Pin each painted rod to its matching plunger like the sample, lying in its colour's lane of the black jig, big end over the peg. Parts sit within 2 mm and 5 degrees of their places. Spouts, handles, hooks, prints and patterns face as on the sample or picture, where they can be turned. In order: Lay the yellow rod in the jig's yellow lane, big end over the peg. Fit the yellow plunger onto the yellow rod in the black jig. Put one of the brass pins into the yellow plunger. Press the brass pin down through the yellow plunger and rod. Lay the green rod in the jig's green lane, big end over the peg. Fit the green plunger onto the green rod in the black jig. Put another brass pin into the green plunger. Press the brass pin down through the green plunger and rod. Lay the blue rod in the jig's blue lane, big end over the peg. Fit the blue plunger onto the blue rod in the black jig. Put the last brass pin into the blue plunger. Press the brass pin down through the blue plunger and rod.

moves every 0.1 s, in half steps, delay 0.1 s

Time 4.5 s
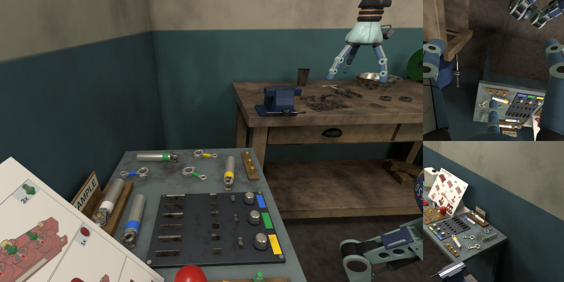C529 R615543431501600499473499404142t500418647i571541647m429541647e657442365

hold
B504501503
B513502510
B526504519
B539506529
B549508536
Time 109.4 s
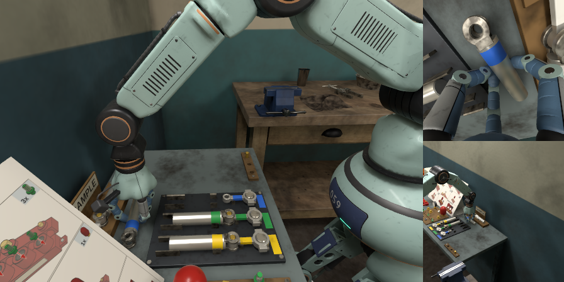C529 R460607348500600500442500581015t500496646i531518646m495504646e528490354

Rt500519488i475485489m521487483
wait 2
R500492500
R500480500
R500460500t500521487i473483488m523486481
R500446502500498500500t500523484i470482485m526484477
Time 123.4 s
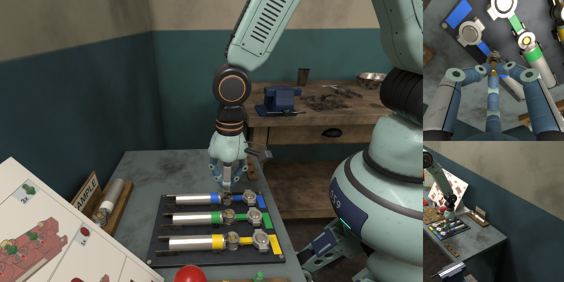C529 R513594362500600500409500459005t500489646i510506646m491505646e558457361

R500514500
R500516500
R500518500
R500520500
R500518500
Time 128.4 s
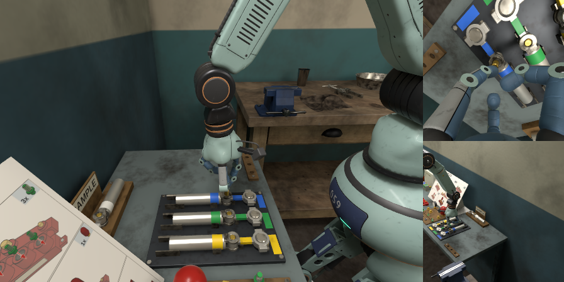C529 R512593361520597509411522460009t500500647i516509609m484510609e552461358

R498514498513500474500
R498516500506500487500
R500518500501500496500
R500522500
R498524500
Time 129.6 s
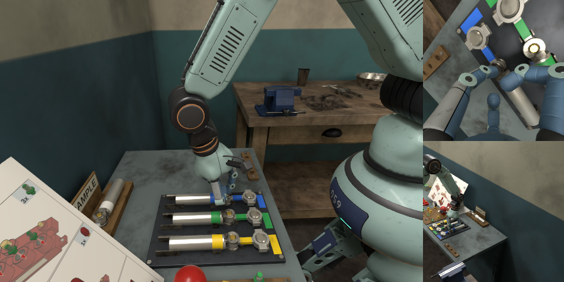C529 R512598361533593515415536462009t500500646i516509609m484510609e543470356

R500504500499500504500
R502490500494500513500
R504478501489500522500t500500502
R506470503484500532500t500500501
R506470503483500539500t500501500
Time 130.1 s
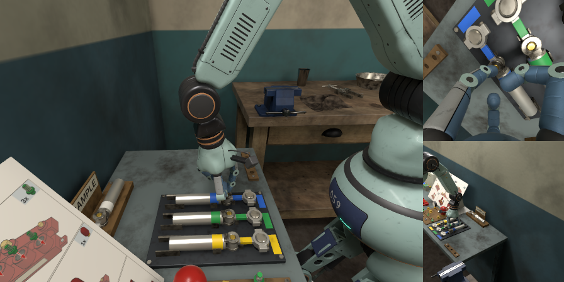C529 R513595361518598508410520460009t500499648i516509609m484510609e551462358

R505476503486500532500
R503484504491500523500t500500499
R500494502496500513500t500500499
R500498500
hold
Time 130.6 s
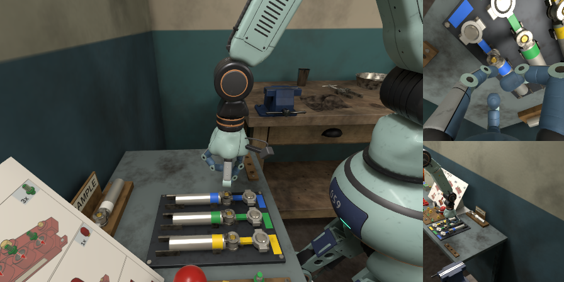C529 R513591361500600501409500459009t500500647i516509609m484510609e561455361

hold
Rt500499500
Rt500488505i503502511m497501511
Rt500461509i517510531m483510531
Rt500442505i540523537m460523537
Rt500438497i548528525m452528525
Rt500458494i535520509m465520509
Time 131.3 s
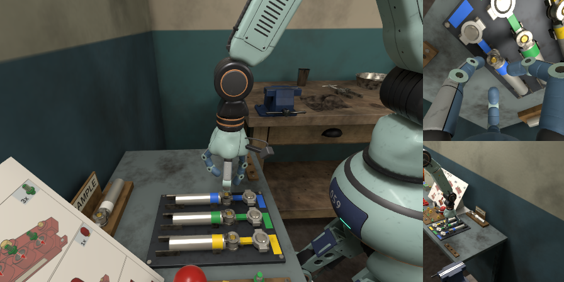C529 R513591361500600501409500460079t500454655i542524645m458524645e561455361

Rt500474493i520512499m480511499
hold
hold
R503492506
R504482514
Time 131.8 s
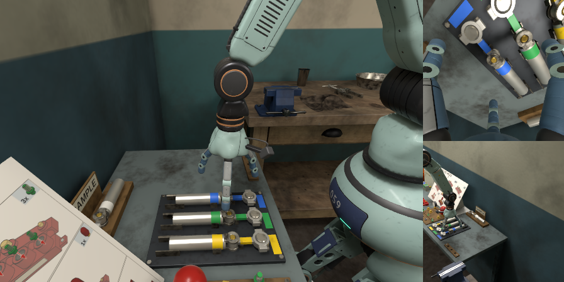C529 R513591362500600501409500459142t500418647i571541647m429541647e561455361

R508468525
R511454539
R515444550
R518436560
R519432562
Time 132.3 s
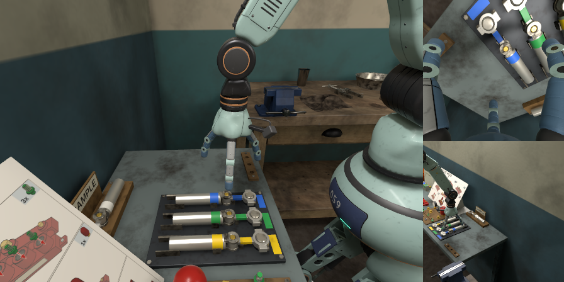C529 R516579371499600500409500459142t500418647i571541647m429541647e573449364

R518434560
R518442556
R515450548
R511464533
R505478520
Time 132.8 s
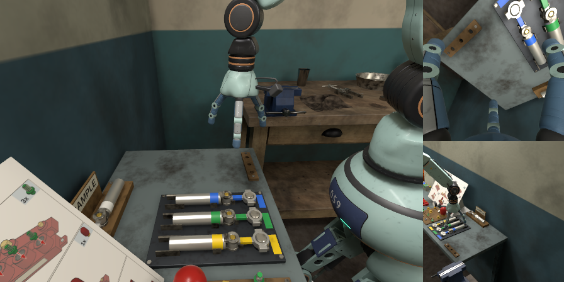C529 R520563386499600500409499460142t500418647i571541647m429541647e585445364

R501490510
hold
hold
hold
hold
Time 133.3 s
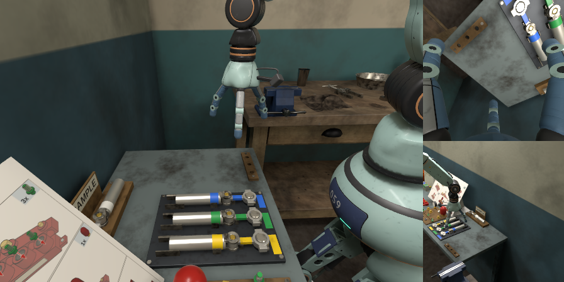C529 R521561388500600500409500460142t500418647i571541647m429541647e585444364

hold
hold
hold
hold
hold
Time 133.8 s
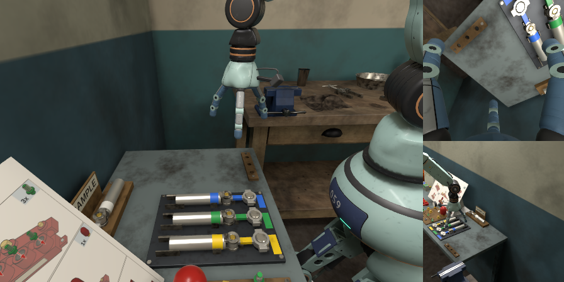C529 R521561388500600500409500460142t500418647i571541647m429541647e585444364

done
